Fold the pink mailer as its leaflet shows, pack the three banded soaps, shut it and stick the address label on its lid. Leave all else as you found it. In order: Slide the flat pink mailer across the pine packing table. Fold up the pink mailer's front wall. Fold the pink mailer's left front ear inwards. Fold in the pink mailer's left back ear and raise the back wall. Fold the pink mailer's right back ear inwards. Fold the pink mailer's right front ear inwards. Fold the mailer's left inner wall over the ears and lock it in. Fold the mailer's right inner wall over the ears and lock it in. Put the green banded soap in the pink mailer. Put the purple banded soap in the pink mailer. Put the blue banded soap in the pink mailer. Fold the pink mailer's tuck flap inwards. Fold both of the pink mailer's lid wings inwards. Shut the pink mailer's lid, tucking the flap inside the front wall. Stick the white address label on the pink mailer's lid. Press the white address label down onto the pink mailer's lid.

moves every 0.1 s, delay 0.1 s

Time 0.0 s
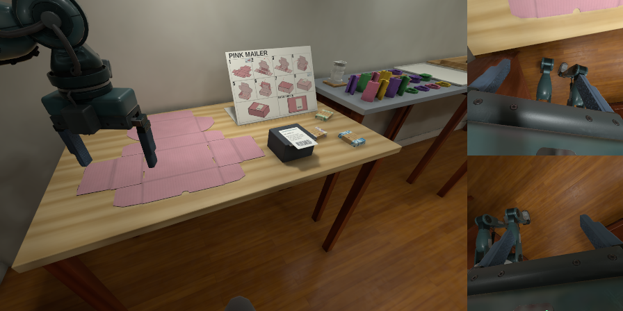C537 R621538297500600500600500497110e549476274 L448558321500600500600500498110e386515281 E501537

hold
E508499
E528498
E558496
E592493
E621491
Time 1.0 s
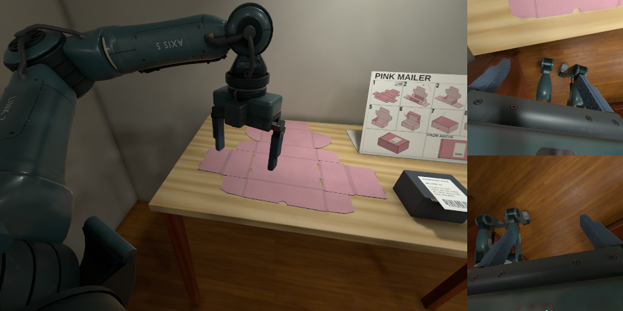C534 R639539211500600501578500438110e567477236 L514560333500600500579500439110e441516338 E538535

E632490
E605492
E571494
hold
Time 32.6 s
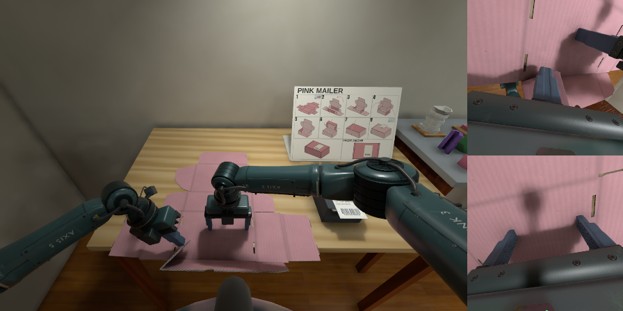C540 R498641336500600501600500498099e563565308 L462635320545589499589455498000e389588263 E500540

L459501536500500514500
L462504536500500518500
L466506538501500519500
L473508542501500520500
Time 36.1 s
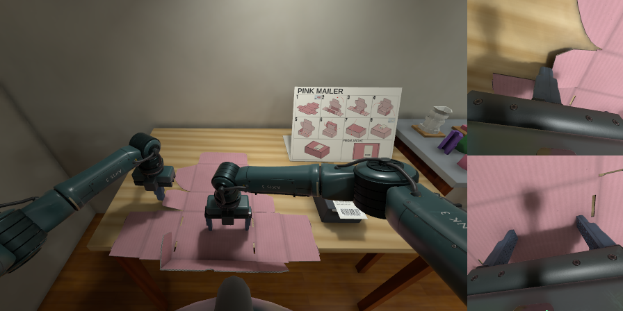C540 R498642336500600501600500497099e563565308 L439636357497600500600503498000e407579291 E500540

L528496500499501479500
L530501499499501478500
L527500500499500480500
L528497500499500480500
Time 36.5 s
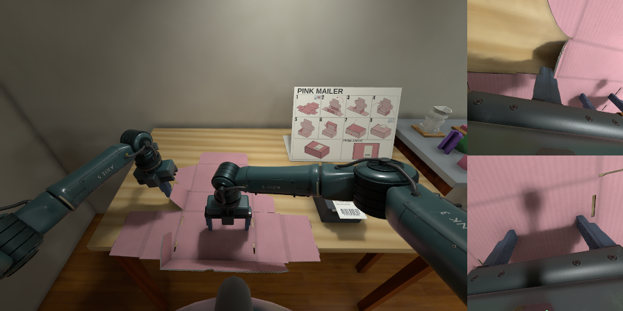C540 R498642336500600501600500497099e563565308 L449632357523597499597477497000e406580289 E500540

L532500500499500480500
L535510501499500482500
L534518502499500485500
L527521502500500490500
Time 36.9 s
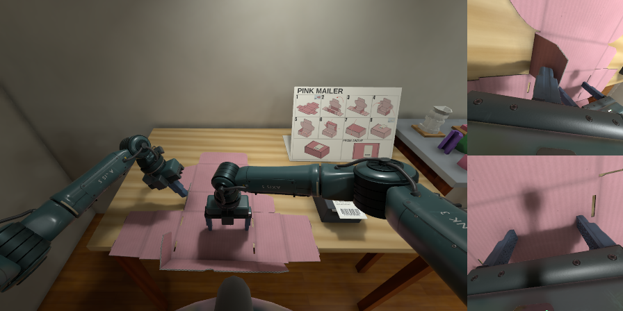C540 R498642336500600501600500497099e563565308 L462632357549587498587451497000e409585287 E500540

L519518503500500495500
L510511502
L503503502
L494492501499501503500e499498502
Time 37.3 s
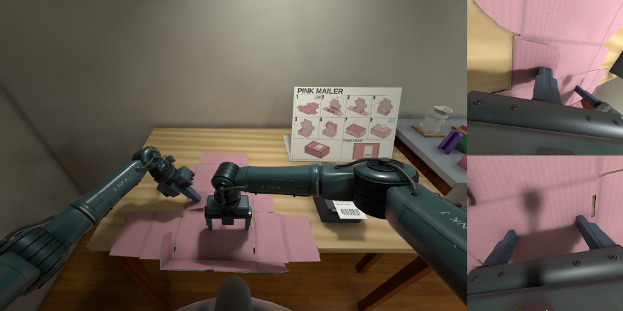C540 R498642336500600501600500497099e563565308 L470639357557582498582443497000e415588288 E500540

L489481501497502507500
L485471500496502510500
L482467500495502512540
L483473502495502514540
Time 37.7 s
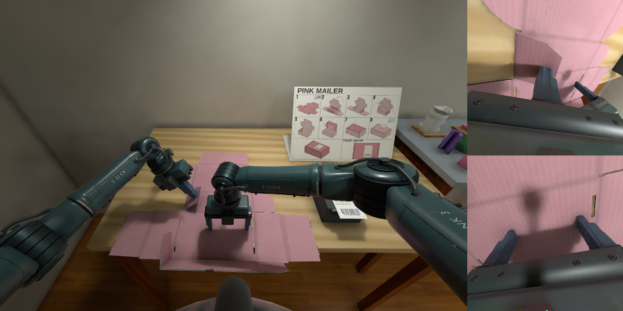C540 R498641336500600501600500497099e563565308 L467631357550586494587450497000e413585290 E500540

L486482504495502515540
L489491506495502516538
L490496507495502516500
L491499507496502516500
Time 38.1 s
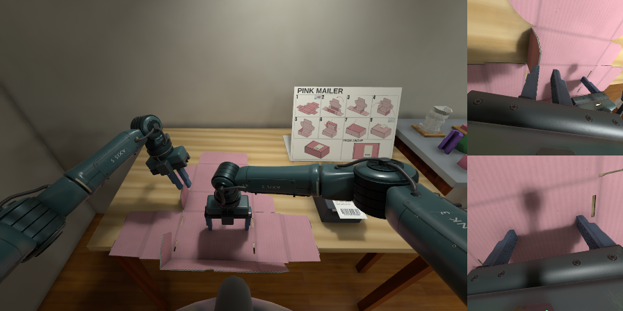C540 R498641336500600501600500497099e563565308 L460622358530594487595469498025e414576297 E500540

L491501507496501516500
L492501508496501516500
L493500507496501515500
L495500505498500510500
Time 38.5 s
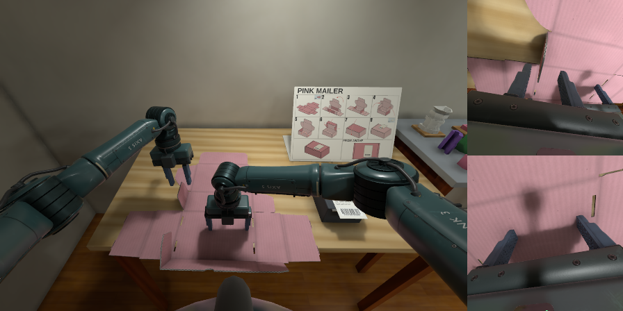C540 R498641336500600501600500497099e563565308 L457622360508598481600491497045e422570303 E500540

L497501503499500504500
L499502501
hold
L500504501500500500496
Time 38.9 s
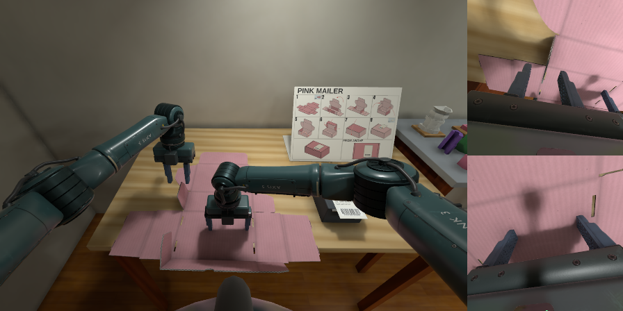C540 R498641336500600501600500497099e563565308 L456621361499598479600500497045e426568305 E500540

L500514500
L501526497500500499496
L502532496
L501530496500500500496
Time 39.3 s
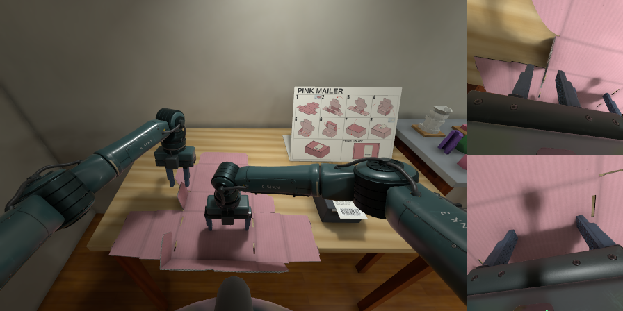C540 R498641336500600501600500497099e563565308 L456626360499598479600500497037e426570304 E500540

L501519498
L500509500500500500496
hold
L500501501500500499496
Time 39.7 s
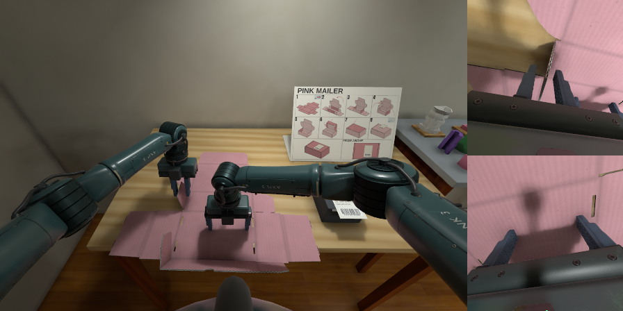C540 R498641336500600501600500497099e563565308 L456634359499598479600500497029e427573303 E500540

hold
L499501501500500500496
hold
L500502501499500500496
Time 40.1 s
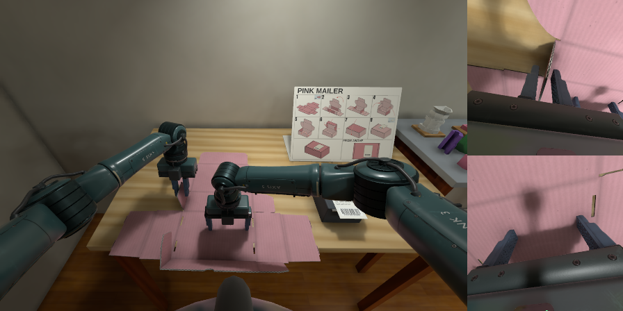C540 R498641336500600501600500497099e563565308 L456634359500598480600500497021e426573302 E500540

hold
L500501502500500500496
hold
L499501501500500500497
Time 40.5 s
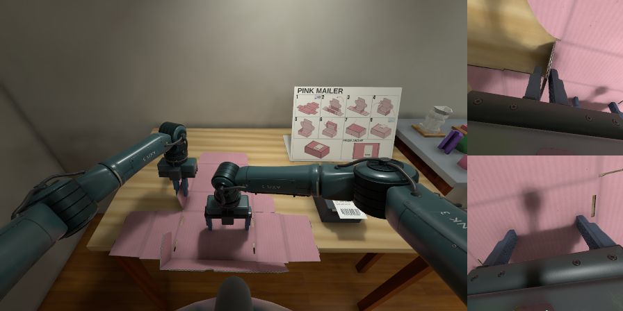C540 R498641336500600501600500497099e563565308 L456634359500598479600500497013e426573302 E500540

hold
L500502501500500500497
hold
L498502501499500500497
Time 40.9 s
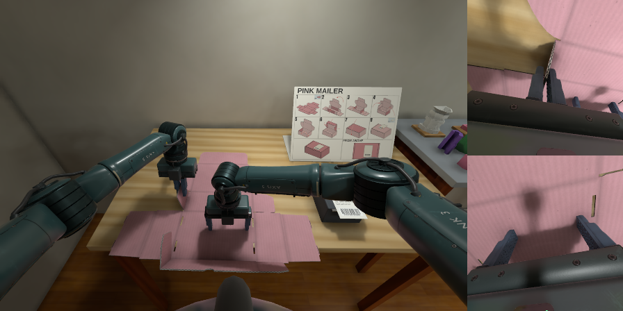C540 R498641336500600501600500497099e563565308 L457634359500598480600499497007e426573302 E500540

hold
L495501501501500502500
L495500500507500502500e485509491
L495497497514500501500
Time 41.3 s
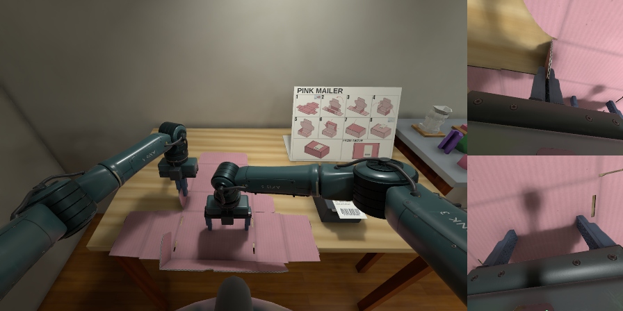C540 R498641336500600501600500497099e563565308 L457634359501598480600498497003e426573302 E500540

L495496495518500501506
L496496494519500501500
L497496492518500501500
L497496488516500501500
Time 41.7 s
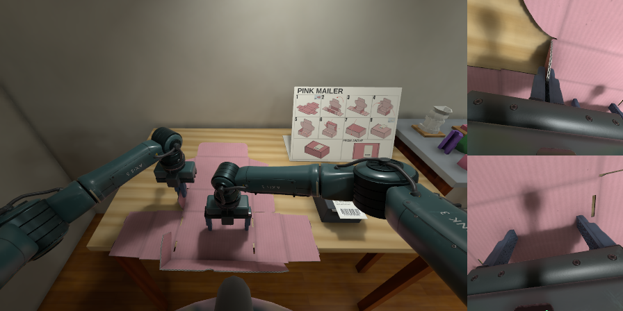C540 R498642336500600501600500497099e563565308 L457632356502600503600498496003e413579294 E500540

L498497481510500501500
L500499475504500501500
L502504472
L502509470
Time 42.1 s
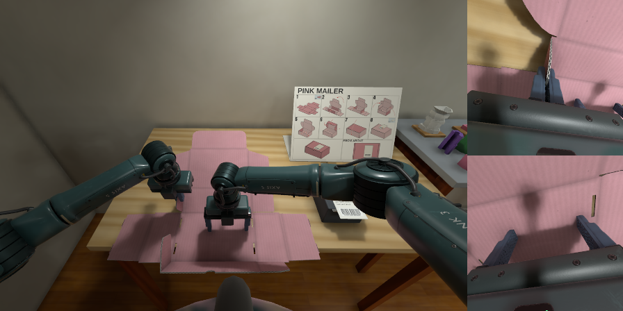C540 R498642335500600500600500500099e563565308 L457630350501598521600500498004e403581286 E500540

L502516470
L502520473e494510485
L501523479e497511487
L501523485
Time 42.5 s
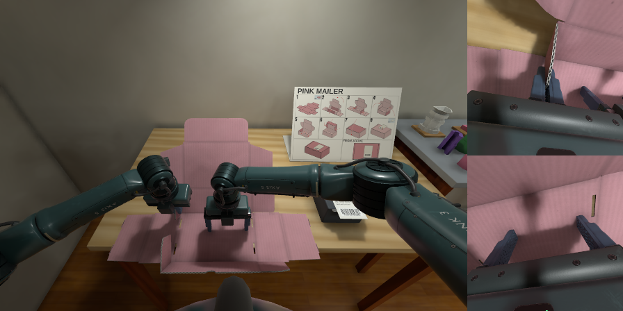C540 R498642335500600500600500500099e563565308 L457633341500598522600501498003e399583281 E500540

L501518491
hold
hold
hold
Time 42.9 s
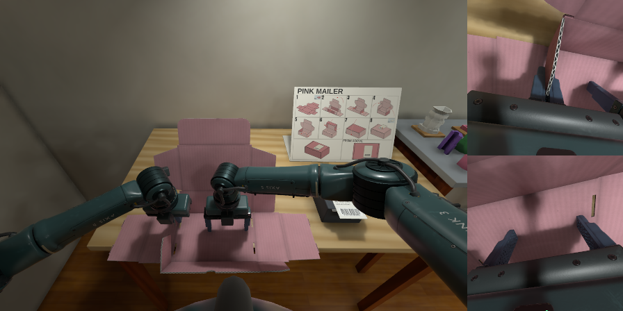C540 R498642335500600501600500500099e563565308 L457637337500598521600500497003e399585279 E500540

L500513499498501500492
L499518499
L500519500
L500521501
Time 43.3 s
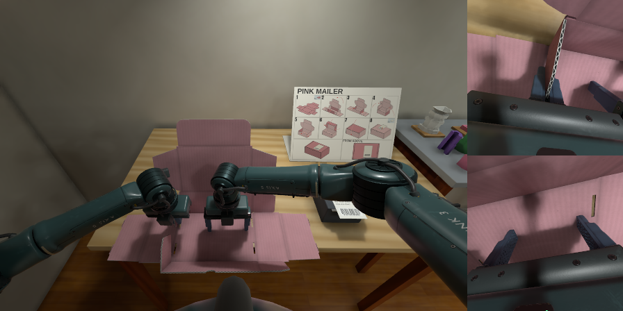C539 R498642336500600501600500500099e563565308 L457638337501598521600500497003e398585279 E500540

L499524501
L499523502
L500520503
hold
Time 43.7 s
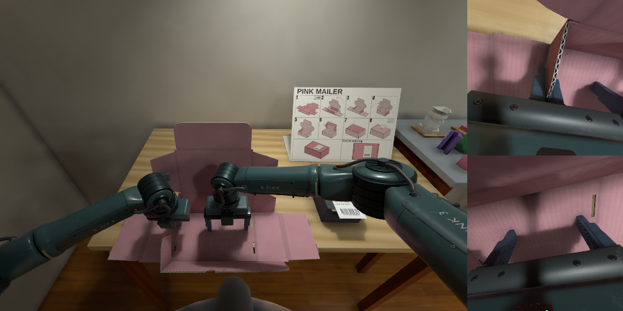C539 R498642336500600501600500500099e563565309 L457641336500597522600500497003e398586278 E500540

hold
hold
R506501497500506503460
R509488495501510507460
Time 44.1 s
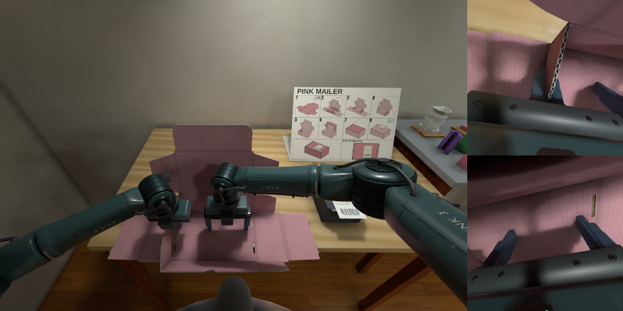C539 R498642336500600501600500499099e563565308 L457641336500598522600500497003e398586278 E500540

R514478495501513511460
R517474496500514513460
R522481496498515514460
R524488497497514514460 L499511499
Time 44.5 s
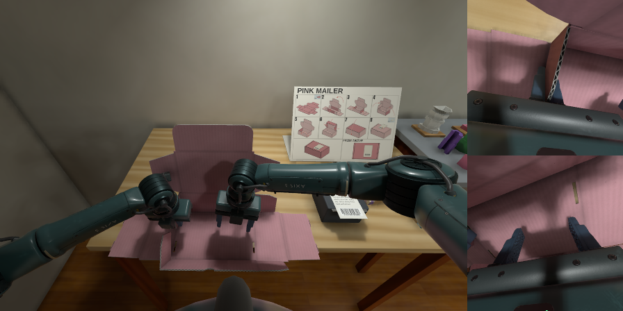C540 R503634333487599504598514483070e578563306 L457642337501597522600500496003e399586278 E500540

R526494497496514514460
R526495498495514514460
R528496498495514514460
R529496500495514513466
